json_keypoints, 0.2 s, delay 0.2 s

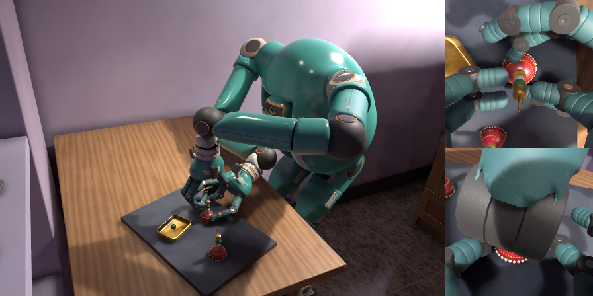R 538 244 37, 91 24 -33, 32 -92 22, 46, tips 0 -25 146, 12 57 146, -12 19 146. L 542 241 62, 0 0 -100, -100 0 0, 18, tips 0 19 130, 12 -17 131, -12 -17 131. Base. Camera 902 924 663, -44 -75 -49, -87 49 4
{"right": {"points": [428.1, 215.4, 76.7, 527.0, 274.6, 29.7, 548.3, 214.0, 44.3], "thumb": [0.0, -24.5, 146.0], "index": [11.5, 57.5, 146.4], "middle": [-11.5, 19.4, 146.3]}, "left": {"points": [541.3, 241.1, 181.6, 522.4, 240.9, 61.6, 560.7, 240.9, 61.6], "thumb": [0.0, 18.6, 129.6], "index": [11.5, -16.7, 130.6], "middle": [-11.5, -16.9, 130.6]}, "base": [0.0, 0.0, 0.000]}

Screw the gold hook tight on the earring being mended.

{"right": {"points": [428.4, 215.3, 75.7, 529.6, 267.6, 30.1, 546.1, 220.6, 41.4], "thumb": [0.0, -20.3, 145.0], "index": [11.5, 57.8, 146.4], "middle": [-11.5, 12.6, 144.3]}, "left": {"points": [545.9, 243.4, 181.9, 534.1, 227.6, 61.9, 558.2, 257.8, 61.8], "thumb": [0.0, 18.3, 129.6], "index": [11.5, -17.0, 130.7], "middle": [-11.5, -17.0, 130.5]}}
